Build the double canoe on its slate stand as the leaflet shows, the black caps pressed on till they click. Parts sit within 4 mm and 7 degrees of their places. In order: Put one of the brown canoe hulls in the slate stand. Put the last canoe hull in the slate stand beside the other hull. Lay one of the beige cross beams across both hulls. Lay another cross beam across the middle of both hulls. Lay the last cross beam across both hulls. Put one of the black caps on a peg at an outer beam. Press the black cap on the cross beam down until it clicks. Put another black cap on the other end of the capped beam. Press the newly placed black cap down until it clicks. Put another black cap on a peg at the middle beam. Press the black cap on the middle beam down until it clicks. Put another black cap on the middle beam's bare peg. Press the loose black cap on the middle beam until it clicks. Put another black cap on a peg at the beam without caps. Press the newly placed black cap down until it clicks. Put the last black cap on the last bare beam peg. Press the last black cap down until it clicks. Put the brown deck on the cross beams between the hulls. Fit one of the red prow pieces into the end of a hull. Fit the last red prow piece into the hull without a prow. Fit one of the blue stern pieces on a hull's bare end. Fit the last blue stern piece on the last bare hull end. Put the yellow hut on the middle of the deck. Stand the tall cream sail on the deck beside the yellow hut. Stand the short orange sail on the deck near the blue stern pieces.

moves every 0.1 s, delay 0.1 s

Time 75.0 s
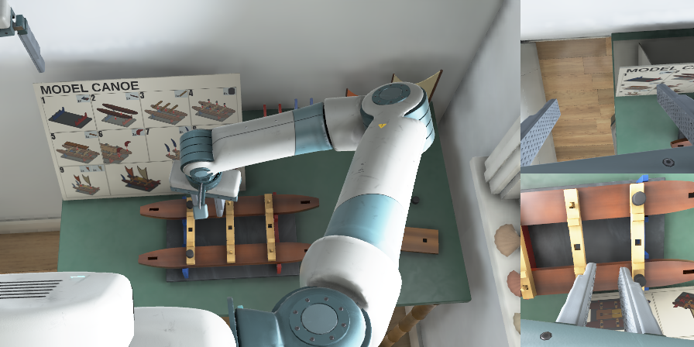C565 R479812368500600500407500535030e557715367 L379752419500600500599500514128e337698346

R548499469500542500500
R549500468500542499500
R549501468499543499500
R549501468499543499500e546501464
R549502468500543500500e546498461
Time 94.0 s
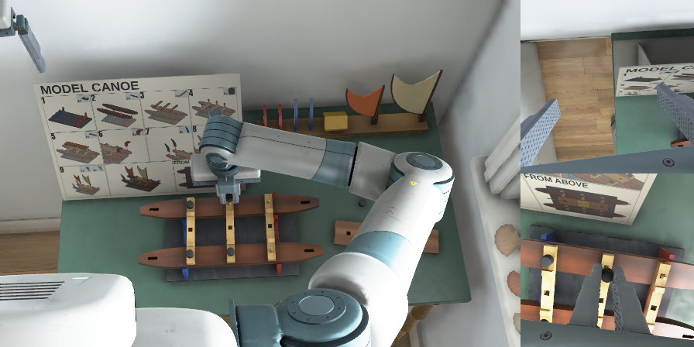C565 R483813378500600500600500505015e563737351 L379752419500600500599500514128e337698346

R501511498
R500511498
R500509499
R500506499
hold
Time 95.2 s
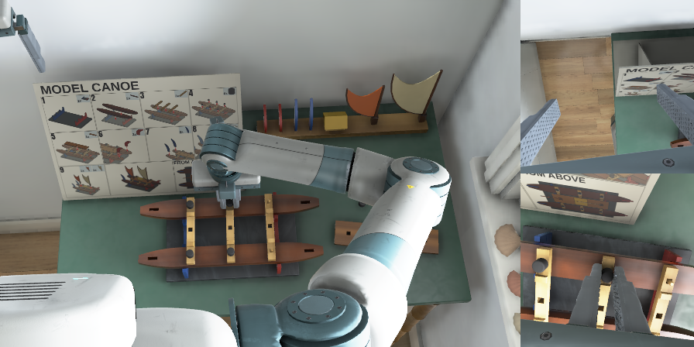C565 R483818378500600500600500505024e562738350 L379752419500600500599500514128e337698346

R500499499
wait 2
R500498499
R500494499
R500490499
R498488499
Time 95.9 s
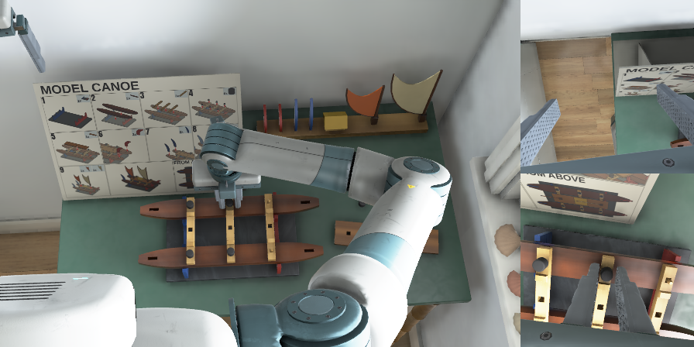C565 R483816378500600500600500505022e563738350 L379752419500600500599500514128e337698346

R496489499
R491492499
R487496499
R489502499
R494508499
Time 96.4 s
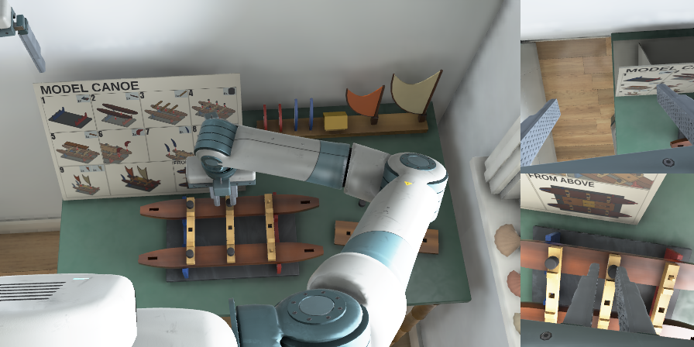C565 R479814378500600500600500505022e560738352 L379752419500600500599500514128e337698346

R499515499
R500519499
R501519498
R501517498
R501507498
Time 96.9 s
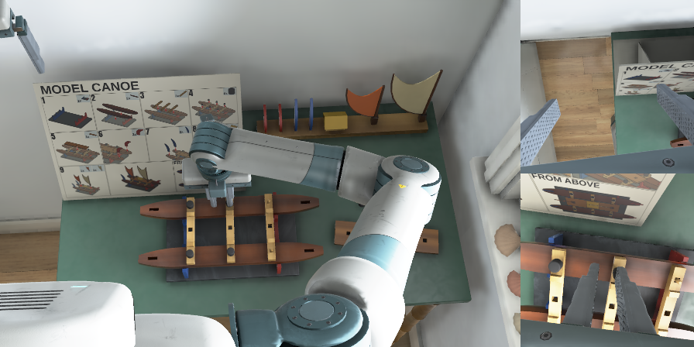C565 R479815378501600501600499505022e558739352 L379752418500600500599500514128e337698346

R501497498
R501495498
hold
hold
hold
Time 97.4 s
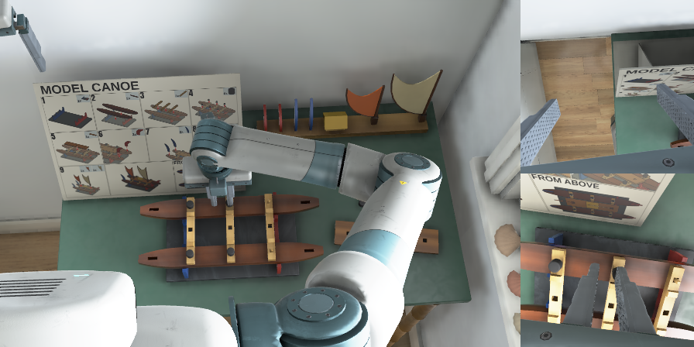C565 R479814378500600500600500505022e559739351 L379753419500600500599500514128e337698346

hold
R507496501500500501508
R517494502
R534492503e528484494
R548493504
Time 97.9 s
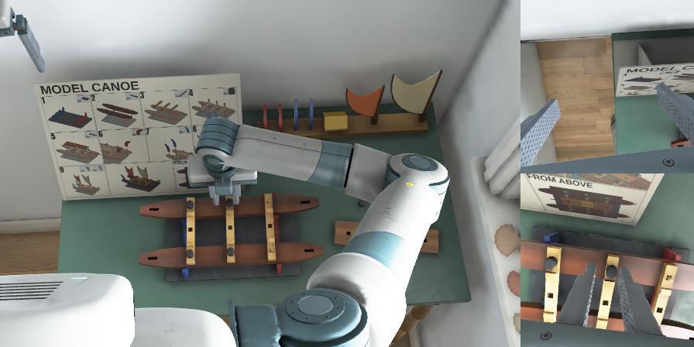C565 R484813378499600500600501505030e564736350 L379753419500600500599500514128e337698346

R559496505
R564500505
R565503506
R566506506
R565508506
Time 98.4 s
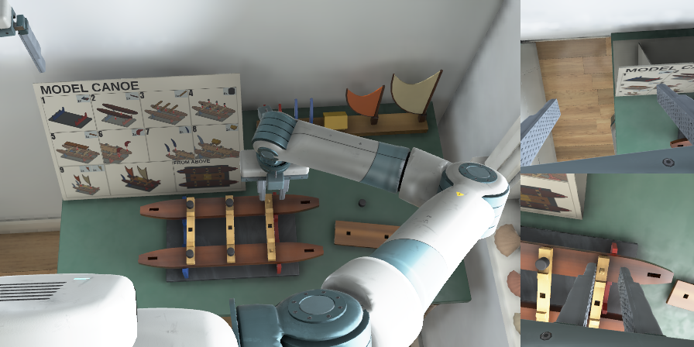C565 R511813381499600500600501505030e584727340 L379752419500600500599500514128e337698346

R565509506500499499500e533478478
R564513506e528480480
R563518506e523484481
R561525506e518490482
R557530505
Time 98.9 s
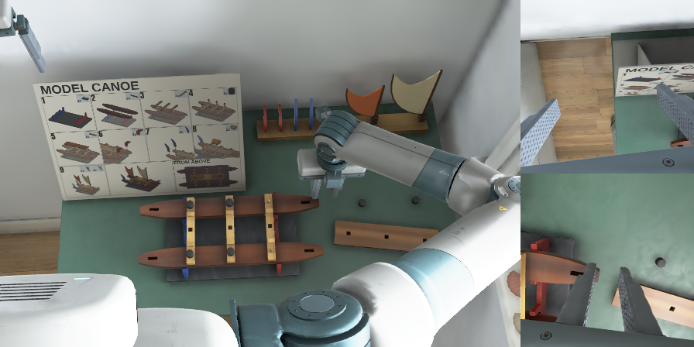C565 R539820384500600500600500506030e597719330 L379752419500600500599500514128e337698346

R550532504
R543530503
R531524502501500500500
R521516502
R511508500
